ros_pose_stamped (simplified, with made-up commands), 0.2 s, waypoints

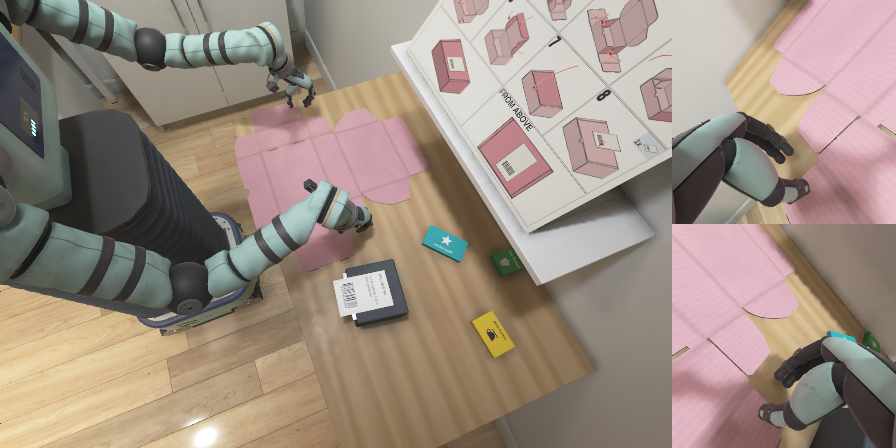R 558 -281 787, -21 1 -98, 98 -2 -21, 30, tips 12 18 105, 18 60 106, 4 60 105. L 568 122 789, -21 0 -98, -98 2 21, 30, tips 13 -18 104, 18 -60 105, 4 -61 105. Base. Camera 418 -537 1506, 15 36 -92, 93 -36 1
right_pose: {position: {x: 0.5580, y: -0.2811, z: 0.7869}, orientation: {x: -0.712, y: -0.695, z: 0.072, w: 0.077}}
right_gripper: {position: 0.0297}
right_thumb: {thumb_x: 0.0124, thumb_y: 0.0180, thumb_z: 0.1046}
right_index: {index_x: 0.0177, index_y: 0.0601, index_z: 0.1056}
right_middle: {middle_x: 0.0035, middle_y: 0.0604, middle_z: 0.1049}
left_pose: {position: {x: 0.5677, y: 0.1224, z: 0.7885}, orientation: {x: 0.695, y: -0.711, z: -0.074, w: 0.073}}
left_gripper: {position: 0.0296}
left_thumb: {thumb_x: 0.0129, thumb_y: -0.0182, thumb_z: 0.1044}
left_index: {index_x: 0.0177, index_y: -0.0603, index_z: 0.1053}
left_middle: {middle_x: 0.0035, middle_y: -0.0606, middle_z: 0.1051}
base: {forward: 0.0000, left: 0.0000, turn_left: 0.000}

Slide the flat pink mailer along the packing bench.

right_pose: {position: {x: 0.5584, y: -0.2813, z: 0.7884}, orientation: {x: -0.712, y: -0.695, z: 0.072, w: 0.077}}
right_gripper: {position: 0.0299}
right_thumb: {thumb_x: 0.0123, thumb_y: 0.0177, thumb_z: 0.1046}
right_index: {index_x: 0.0177, index_y: 0.0603, index_z: 0.1056}
right_middle: {middle_x: 0.0035, middle_y: 0.0603, middle_z: 0.1050}
left_pose: {position: {x: 0.5680, y: 0.1220, z: 0.7899}, orientation: {x: 0.695, y: -0.711, z: -0.075, w: 0.073}}
left_gripper: {position: 0.0301}
left_thumb: {thumb_x: 0.0130, thumb_y: -0.0179, thumb_z: 0.1045}
left_index: {index_x: 0.0177, index_y: -0.0598, index_z: 0.1051}
left_middle: {middle_x: 0.0036, middle_y: -0.0608, middle_z: 0.1051}
base: {forward: 0.0000, left: 0.0001, turn_left: 0.000}
